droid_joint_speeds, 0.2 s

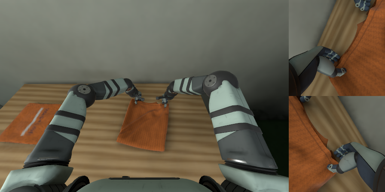R joints 105 7 26 76 25 -9 -15, 572 -150 20, -32 -2 -95, 95 3 -32, 37, tips 13 15 105, 17 65 105, 3 65 105, -11 64 102. L joints 90 8 58 61 41 0 -51, 599 51 22, -20 8 -98, -91 36 21, 35, tips 12 -16 104, 18 -63 105, 3 -63 105, -11 -64 102. Torso joints 761. Base. Head 0 52. Camera 132 0 687, 61 0 -79, 0 -100 0

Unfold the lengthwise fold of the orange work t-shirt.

[0.00, 0.01, 0.00, 0.03, 0.00, 0.02, 0.01, 0.64, 0.000, 0.028, 0.000, 0.000, -0.023, 0.000, -0.002, -0.020, 0.000, -0.003, -0.018, -0.004, -0.06, 0.05, 0.16, 0.01, 0.09, 0.10, -0.11, 0.65, -0.001, -0.022, 0.000, 0.000, 0.018, 0.000, 0.000, 0.024, -0.001, 0.000, 0.024, 0.000, -0.001, 0.000, 0.000, 0.00, 0.00, 0.00]
